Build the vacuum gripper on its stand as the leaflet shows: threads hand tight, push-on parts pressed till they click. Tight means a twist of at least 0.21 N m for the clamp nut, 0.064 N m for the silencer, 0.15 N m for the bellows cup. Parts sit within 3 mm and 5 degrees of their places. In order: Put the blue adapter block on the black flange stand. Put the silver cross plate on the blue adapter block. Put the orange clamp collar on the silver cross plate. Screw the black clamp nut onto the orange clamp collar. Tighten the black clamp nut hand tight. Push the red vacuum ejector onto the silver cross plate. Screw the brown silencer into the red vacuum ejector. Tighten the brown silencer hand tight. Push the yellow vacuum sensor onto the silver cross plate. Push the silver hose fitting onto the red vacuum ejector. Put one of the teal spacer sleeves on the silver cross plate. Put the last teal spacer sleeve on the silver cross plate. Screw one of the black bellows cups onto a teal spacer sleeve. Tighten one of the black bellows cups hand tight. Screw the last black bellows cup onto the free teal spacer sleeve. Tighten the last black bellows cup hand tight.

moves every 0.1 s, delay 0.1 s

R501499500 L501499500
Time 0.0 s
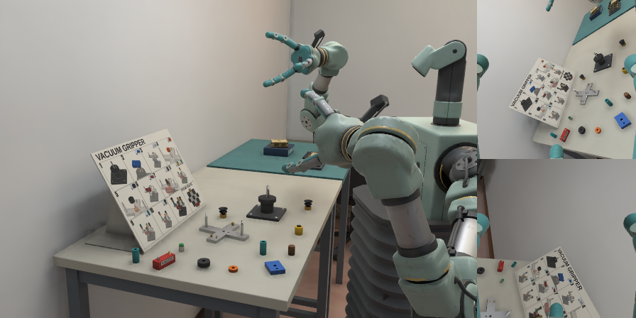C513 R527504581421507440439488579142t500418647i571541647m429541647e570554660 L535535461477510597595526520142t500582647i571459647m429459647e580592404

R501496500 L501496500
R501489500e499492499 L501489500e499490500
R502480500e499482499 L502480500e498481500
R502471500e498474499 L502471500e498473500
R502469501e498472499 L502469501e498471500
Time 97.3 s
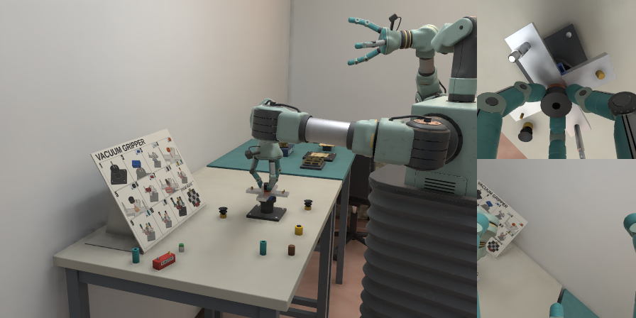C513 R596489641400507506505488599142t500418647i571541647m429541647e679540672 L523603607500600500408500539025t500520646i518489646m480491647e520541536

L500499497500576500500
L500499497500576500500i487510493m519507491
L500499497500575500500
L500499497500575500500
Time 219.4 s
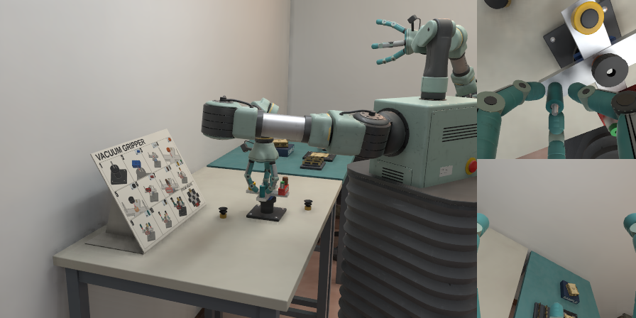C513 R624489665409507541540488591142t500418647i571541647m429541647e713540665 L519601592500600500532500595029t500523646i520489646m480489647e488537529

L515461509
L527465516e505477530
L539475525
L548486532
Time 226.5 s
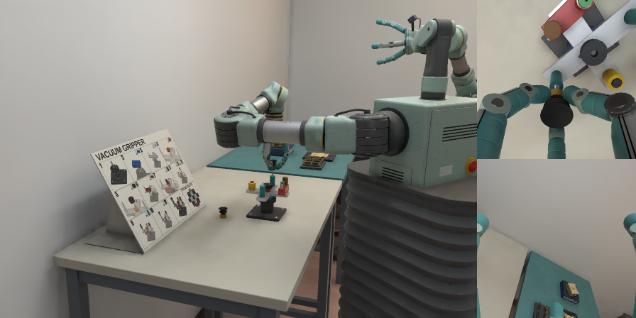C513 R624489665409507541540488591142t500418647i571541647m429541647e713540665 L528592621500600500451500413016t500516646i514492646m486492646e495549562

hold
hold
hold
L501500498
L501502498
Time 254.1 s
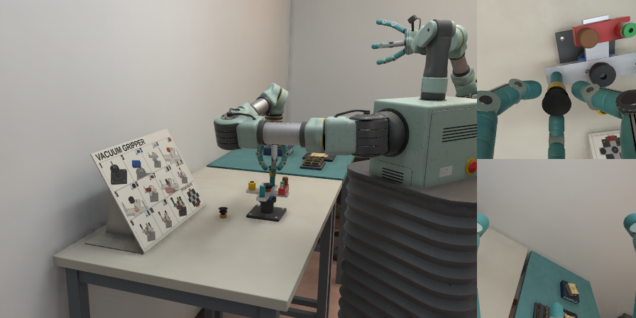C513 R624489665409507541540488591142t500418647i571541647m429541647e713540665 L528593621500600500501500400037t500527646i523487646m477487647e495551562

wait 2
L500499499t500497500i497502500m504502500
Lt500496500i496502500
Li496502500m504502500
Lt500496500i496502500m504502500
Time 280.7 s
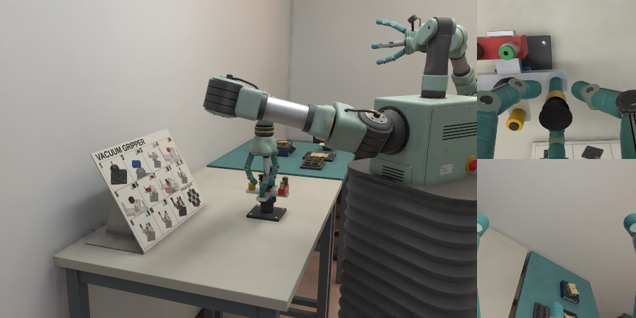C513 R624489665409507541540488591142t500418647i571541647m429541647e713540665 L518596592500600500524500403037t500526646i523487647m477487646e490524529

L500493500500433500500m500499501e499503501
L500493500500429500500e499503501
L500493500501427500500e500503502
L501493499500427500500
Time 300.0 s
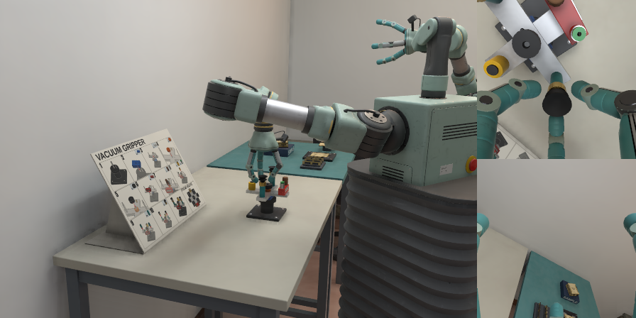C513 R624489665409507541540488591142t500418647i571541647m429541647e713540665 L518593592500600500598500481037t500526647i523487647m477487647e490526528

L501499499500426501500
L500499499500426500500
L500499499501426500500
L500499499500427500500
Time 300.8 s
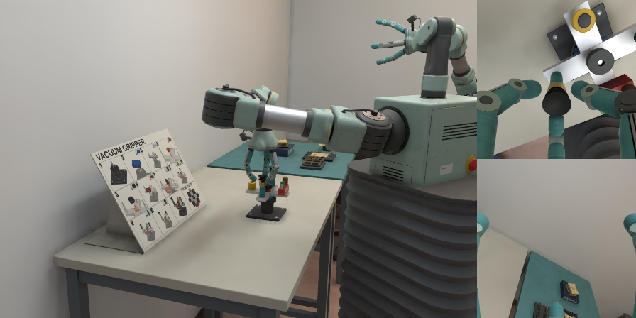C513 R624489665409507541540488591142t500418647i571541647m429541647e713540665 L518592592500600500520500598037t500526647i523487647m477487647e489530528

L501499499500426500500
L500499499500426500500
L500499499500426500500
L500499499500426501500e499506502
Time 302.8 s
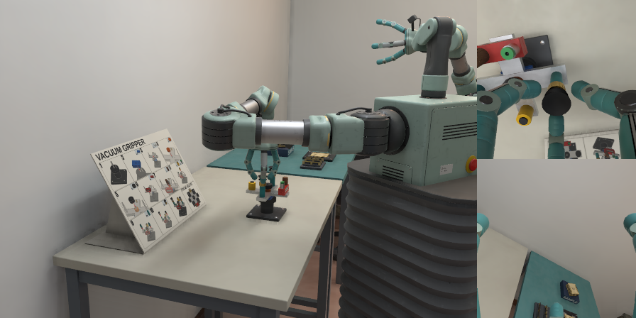C513 R624489665409507541540488591142t500418647i571541647m429541647e713540665 L518592592500600500504500400037t500526647i523487647m477487647e488544530

hold
hold
hold
Lt500498500i498501500m502501500
Lt500494500i495503500m505503500
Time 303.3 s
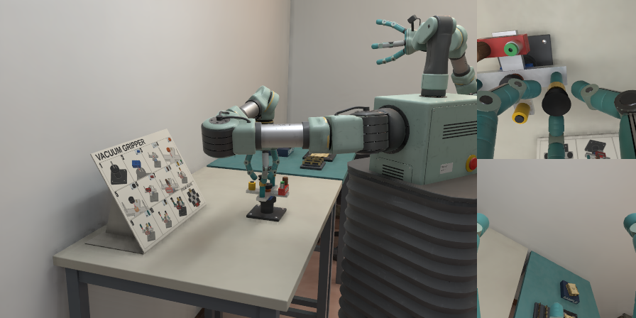C513 R624489665409507541540488591142t500418647i571541647m429541647e713540665 L518593592500600500510500400037t500526647i523487647m477487647e488549530

hold
Lt500494500i495503500m505503500
Lt500499500i495503500m505503500
Li497502499m501501499
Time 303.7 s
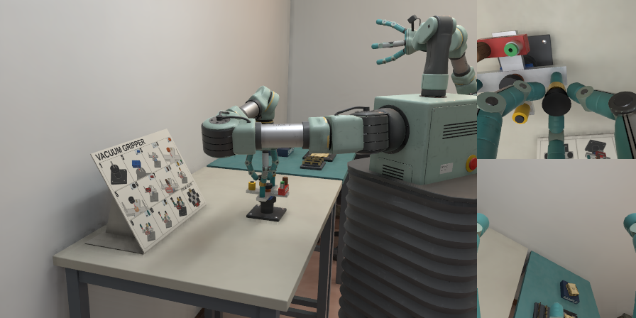C513 R624489665409507541540488591142t500418647i571541647m429541647e713540665 L518593592500600500509500400027t500521647i519489647m481489647e488549531

Lt500494498i494504497m506504497
Lt500488495i488507493m512507493
Lt500485493i483509490m518510490
L500499499
L500500499i484509491
L500500499500516500500
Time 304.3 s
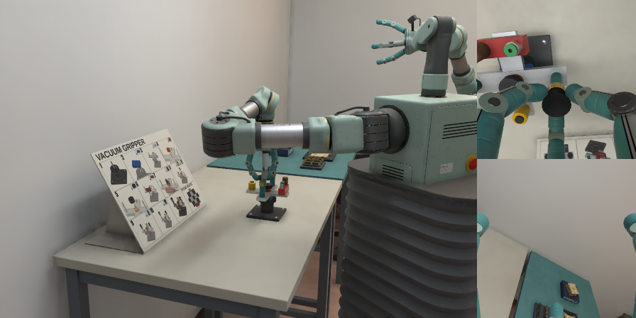C513 R624489665409507541540488591142t500418647i571541647m429541647e713540665 L518593592500600500509500400023t500519646i517490646m483490646e488549531

L500500499500539500500
L500499499500559500500
L500499499500569500500
L500499499500573500500
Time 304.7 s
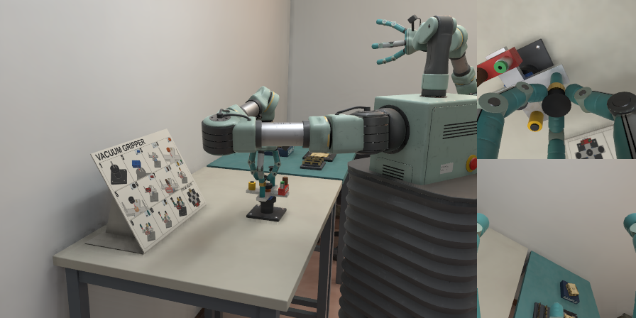C513 R624489665409507541540488591142t500418647i571541647m429541647e713540665 L518593592500600500467500406023t500519646i517490646m483490646e488547530

L500499500500574500500
L500499500500574500500
L500500500500574499500
L500499499500574499500
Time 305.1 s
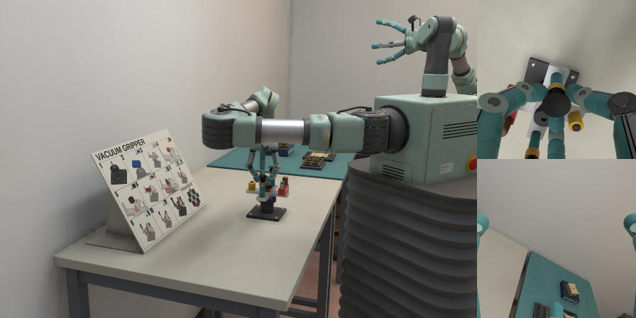C513 R624489665409507541540488591142t500418647i571541647m429541647e713540665 L518593592500600500404500471023t500519646i517490646m483490646e488543529

L501499499500574499500
L501500499501573500500
L501500499501573500500
L501499499500574500500
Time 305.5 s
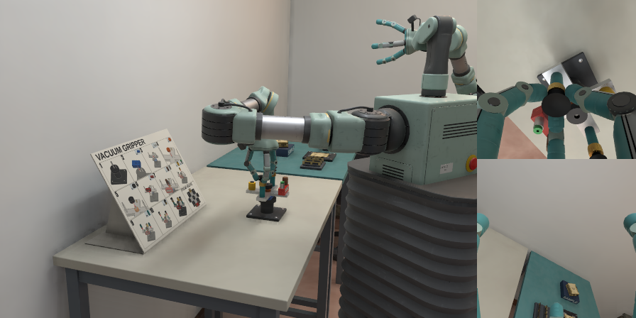C513 R623489665409507541540488591142t500418647i571541647m429541647e713540665 L518593592500600500409500542023t500519646i517490646m483490646e488540529

L501499499500574500500
L501499499500574500500
L501500499500574500500
L501500499500574500500
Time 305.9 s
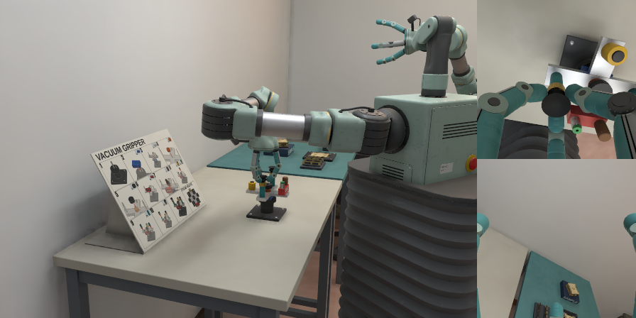C513 R624489665409507541540488591142t500418647i571541647m429541647e713540665 L518593592500600500480500598023t500519646i517490646m483490646e488537529

L501500499500574500500
L500499499500574500500e501489499
L500499499500574500500
L500500499500573500500
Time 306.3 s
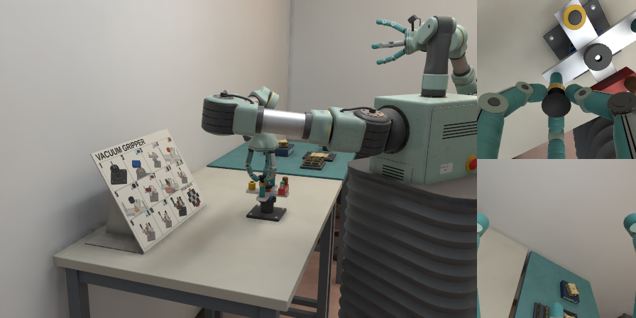C513 R624489665409507541540488591142t500418647i571541647m429541647e713540665 L518593592500600500551500586023t500519646i517490646m483490646e488535529

L500500499500573500500
L500500499500573499500
L500499499500574500500
L500500499500574500500
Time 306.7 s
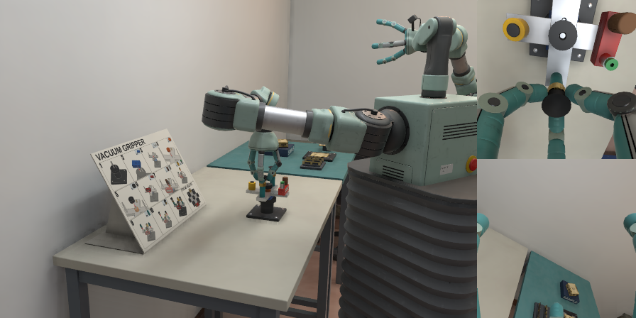C513 R624489665409507541540488591142t500418647i571541647m429541647e713540665 L518593592500600500598500520023t500519646i517490646m483490646e489532528

L500500499500574500500
L500500499500574500500e502490502
L500500499500574500500
L500500499500567500500
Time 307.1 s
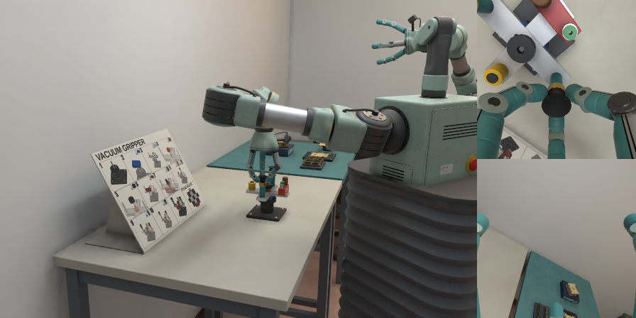C513 R624489665409507541540488591142t500418647i571541647m429541647e713540665 L518593592500600500580500441023t500519646i517490646m483490646e489529528

L500500499500557500500
L500500499500548500500
L500499499500540500500e504485504
L500499499500526500500
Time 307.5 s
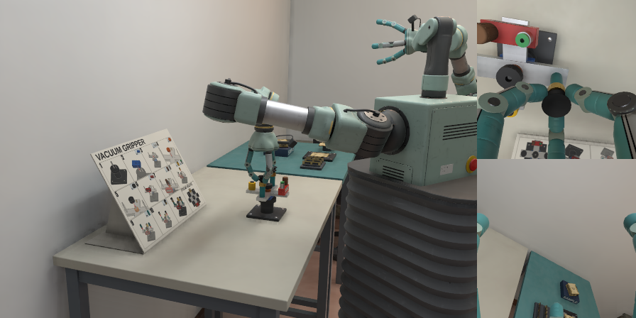C513 R624489665409507541540488591142t500418647i571541647m429541647e713540665 L518593592500600500528500404023t500519646i517490646m483490646e490527528

L500499499500513500500
hold
hold
hold
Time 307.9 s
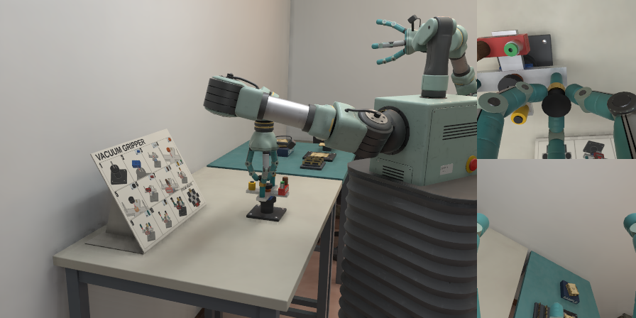C513 R624489665409507541540488591142t500418647i571541647m429541647e713540665 L518593592500600500511500401025t500520646i518490646m482490647e491523528

Lt500491496i490506495m511507495
Lt500498499i497502499m503502499
Lt500501500i501500500m499500500
Lt500502500i502499500m498499500
L500500499t500503500i503498500m497498500
Lt500504500i504498500m496498500
Lt500504500i503498500
hold
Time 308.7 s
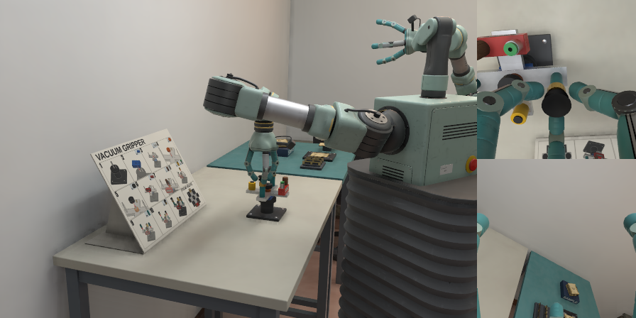C513 R624489665409507541540488591142t500418647i571541647m429541647e713540665 L518593592500600500511500401033t500524647i521488647m479488647e491523528

Li501499500m499499500
hold
L501499499500494500500
L501498499500474500500
L500498499500452500500
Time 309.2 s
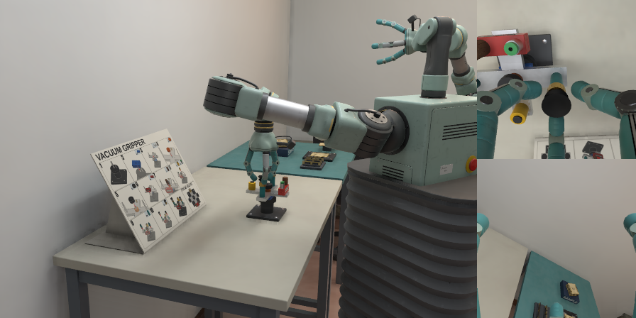C513 R624489665409507541540488591142t500418647i571541647m429541647e713540665 L518593592500600500519500402036t500526647i522487647m477487647e490524528

L500498499500437500500e499504502
L500498499500431500500
L501498499500429500500
L501499499500428500500
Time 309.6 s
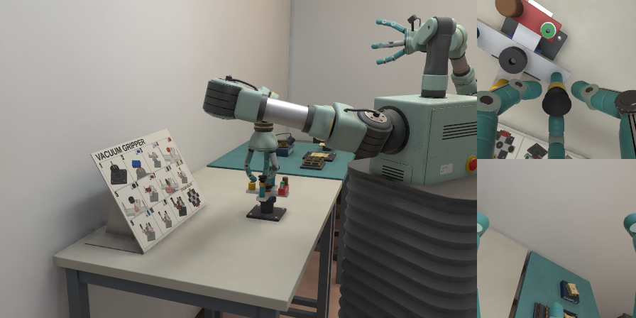C513 R624489665409507541540488591142t500418647i571541647m429541647e713540665 L518593592500600500574500432036t500526647i522487647m477487647e490525528

L501499499500428500500
L500499499500429501500
L500498499500429501500e499505502
L500498499500429501500
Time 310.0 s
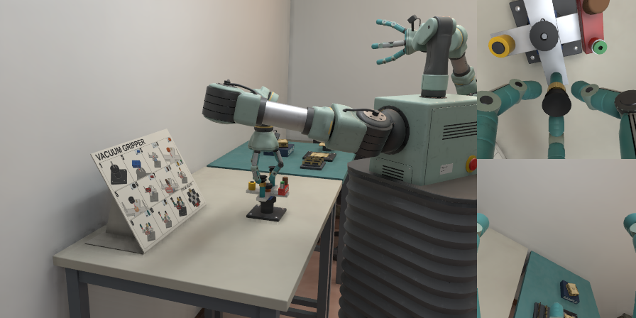C513 R624489665409507541540488591142t500418647i571541647m429541647e713540665 L518593592500600500600500507036t500526647i522487647m477487647e490527528

L501498499500428500500
L501499499500428500500
L501499499500428500500
L500499499500429501500
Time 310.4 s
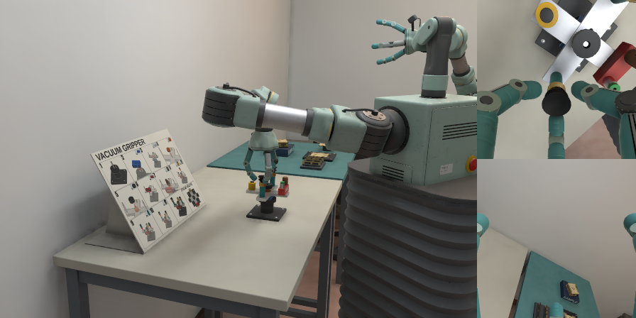C513 R624489665409507541540488591142t500418647i571541647m429541647e713540665 L518593592500600499555500583036t500526647i522487647m477487647e489530528

L500499499500429501500
L501499499500429501500e499505502
L501499499500429500500
L501499499500428500500
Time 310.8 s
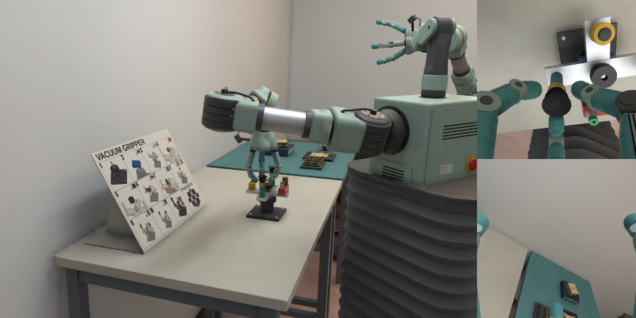C513 R624489665409507541540488591142t500418647i571541647m429541647e713540665 L518593592500600500488500599036t500526647i522487647m477487647e489533528

L500499499500428500500
L500499499500435501500
L500499499500456500500
L501499499500477500500
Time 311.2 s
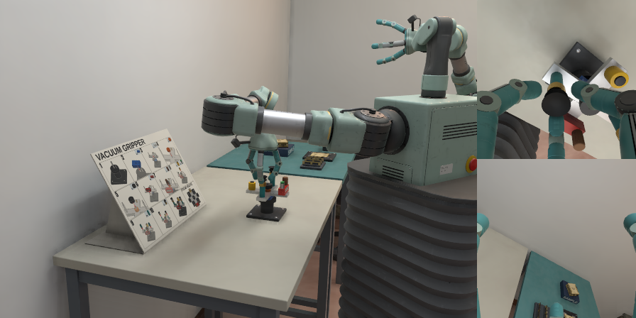C513 R624489665409507541540488591142t500418647i571541647m429541647e713540665 L518593592500600500422500562036t500526647i522487647m477487647e488535528

hold
hold
hold
Lt500498500i499501500m502501500
Lt500495500i496503500m505503500
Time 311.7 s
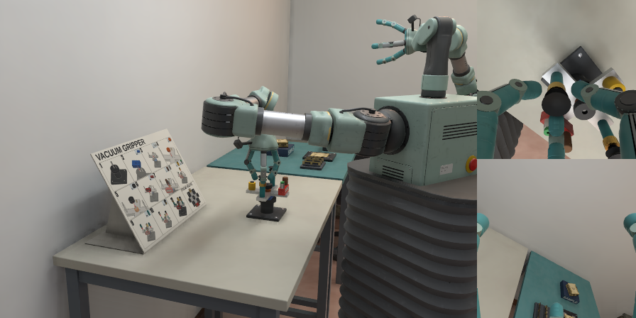C513 R624489665409507541540488591142t500418647i571541647m429541647e713540665 L518593592500600500415501552036t500526647i522487647m477487647e488536528

Lt500495500
Lt500495500i496502500m505503500
Lt500495500i496502500m505503500
Lt500500499i495502500m501501500
Lt500495498i494503497m506504497
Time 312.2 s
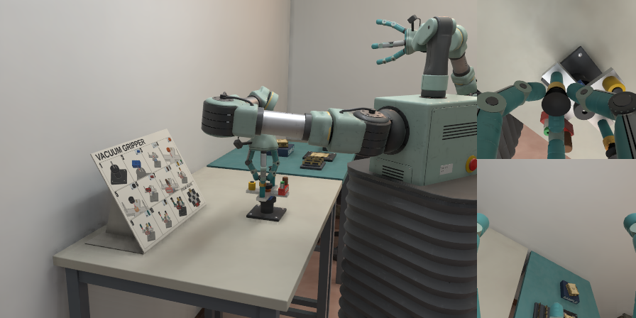C513 R624489665409507541540488591142t500418647i571541647m429541647e713540665 L518593592500600500415501552026t500521647i519489647m482490648e488536528

Lt500489495i487507493m513508492
Lt500486494i485509491m517509490
Lt500489495i487507493m514508492
L500499499m513508493
L500500499500516500500
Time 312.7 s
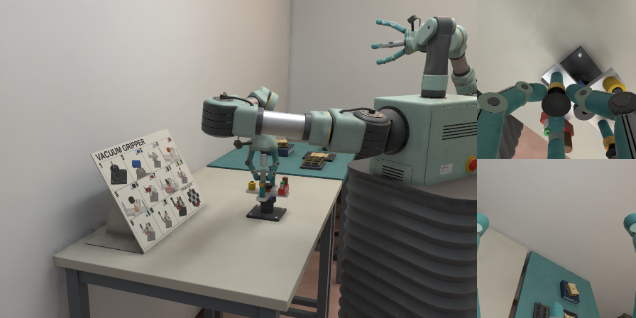C513 R624489665409507541540488591142t500418647i571541647m429541647e713540665 L518593592501600500415501552023t500520646i517490646m483490646e488536528

L500500499500538500500
L501499499501557500500
L501499499501566500500
L501499499501569500500t500489495i487510493m516507492e502488501
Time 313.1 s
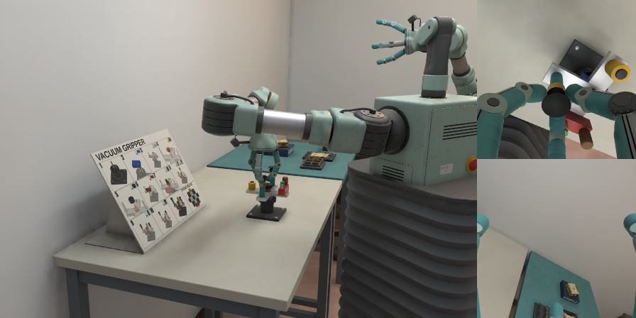C513 R624489665409507541540488591142t500418647i571541647m429541647e713540665 L518593592500600500443500582023t500519646i517489646m483491646e488535528

L500499499500570500500t500487494i485511491m518508490
L500499499500571500500t500486493i483512490m520510489
L500499499500571500500
L500499499500571500500
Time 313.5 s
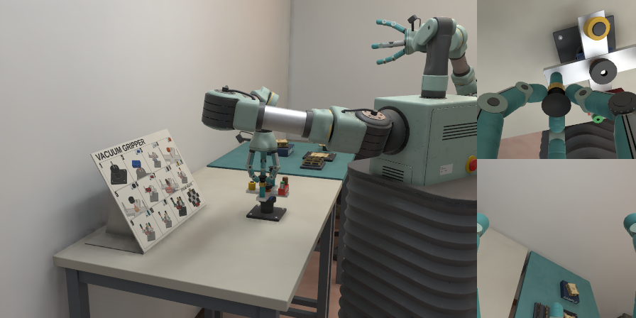C513 R624489665409507541540488591142t500418647i571541647m429541647e713540665 L518593592500600500519500598023t500519646i517490646m483491646e489531528

L500499499500570500500
L500499499500563500500
L501499499500552500500i485513490m521507489
L501499499500543500500i487515491m522505490
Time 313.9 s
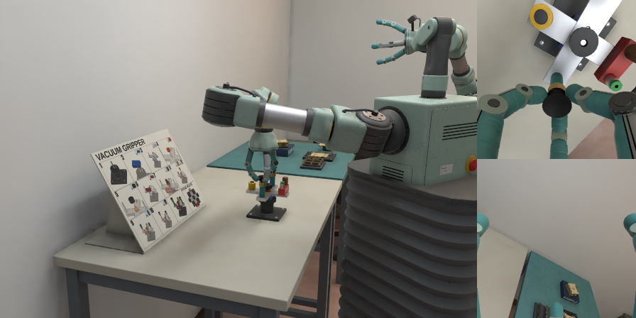C513 R624489665409507541540488591142t500418647i571541647m429541647e713540665 L518593592500600500581500558023t500520646i514488646m481494646e489529528

L501499499500538500500
L501499498500528500500i489517491m524503489
L500499499500517500500i489520491m524501490
Lm524499490
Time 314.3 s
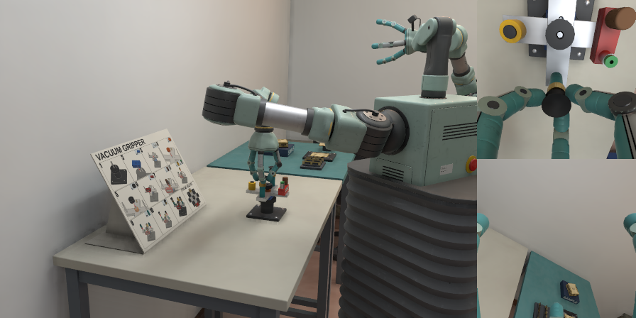C513 R624489665409507541540488591142t500418647i571541647m429541647e713540665 L518593592500600500597501523023t500519646i513486646m482496646e489528528

Li490522490m524498490
Li491523490m524497490
hold
Lt500490496i492515494m516500494
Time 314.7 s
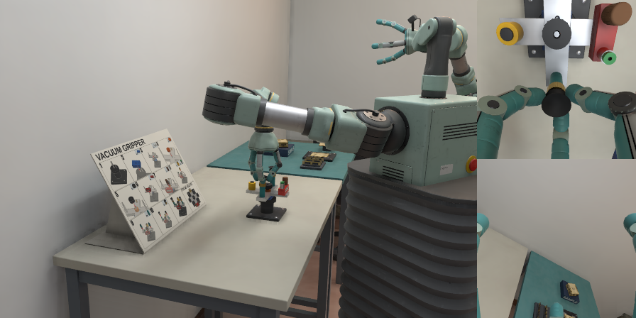C513 R624489665409507541540488591142t500418647i571541647m429541647e713540665 L518593592500600499598501520023t500520646i514486646m482495646e490528528

Lt500498499i498503499m504500499
Lt500501500i500499500m499500500
Lt500502500i502498500m498499500
Lt500503500i503498500m498498500
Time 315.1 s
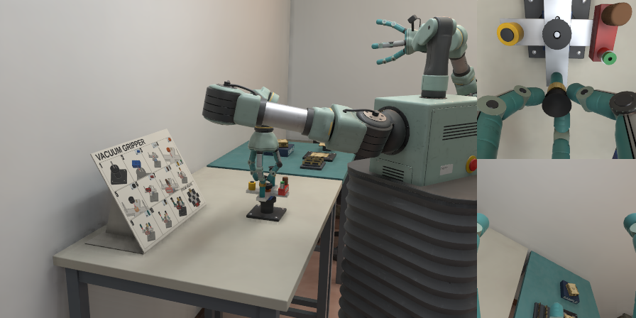C513 R624489665409507541540488591142t500418647i571541647m429541647e713540665 L518593592500600500598501519027t500522646i515485646m479496646e490528528

L501499499t500505500i505498500m496495500
Lt500511500i511497500m490489500
Lt500509500i511498500m492490500
Li509500500m495493500
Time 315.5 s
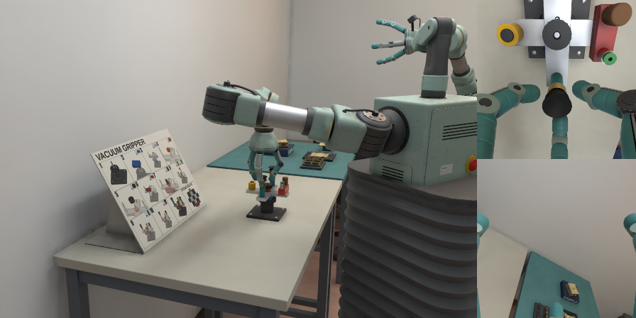C513 R624489665409507541540488591142t500418647i571541647m429541647e713540665 L518593592500600500598501519046t500531646i524482646m472487646e490528528

Lm499497500
L500497499
L500493499
L500487499
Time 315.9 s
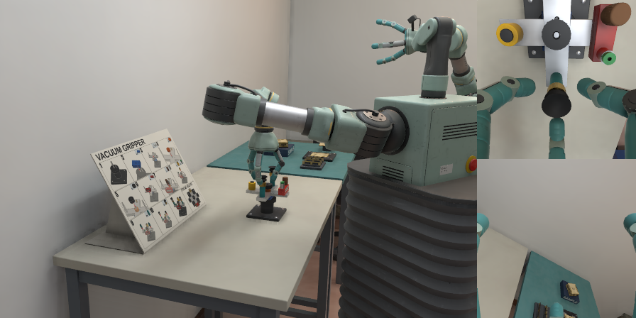C513 R624489665409507541540488591142t500418647i571541647m429541647e713540665 L518593592500600499598500519051t500533646i529483646m471484646e490528528

L501476499
L502466498
L506455494
L511451488e506476492
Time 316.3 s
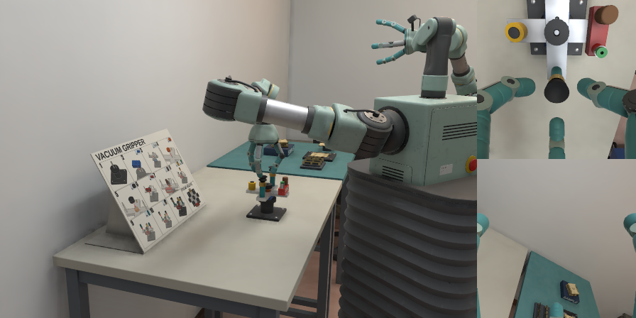C513 R624489665409507541540488591142t500418647i571541647m429541647e713540665 L519584592500600500598501519051t500533646i529483646m471484646e490524527

L520453479e506477488
L527460472e506480486
L532470466
L532478466
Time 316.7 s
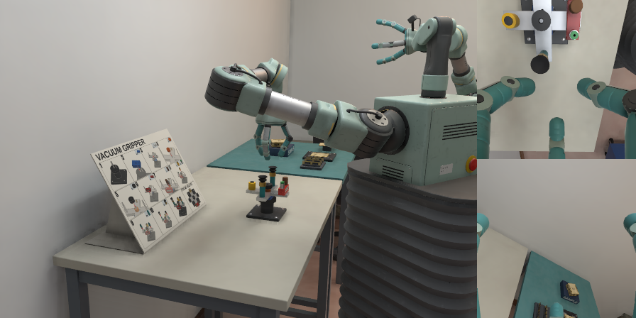C513 R624489665409507541540488591142t500418647i571541647m429541647e713540665 L525571586499600500598501519051t500533646i529483646m471484646e492518524

L527485471500500499500
L520490479
L511494487
L505497494
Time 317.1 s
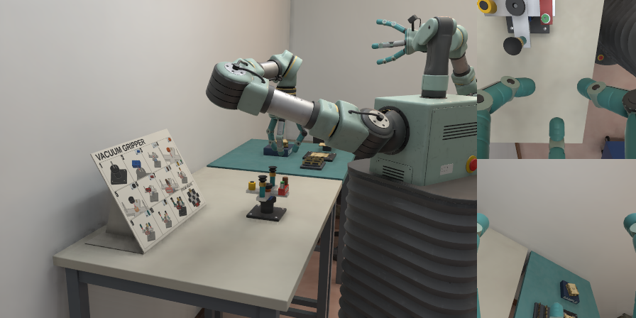C513 R624489665409507541540488591142t500418647i571541647m429541647e713540665 L533566577500600500598500519051t500533646i529483646m471484646e493516520

hold
hold
hold
hold
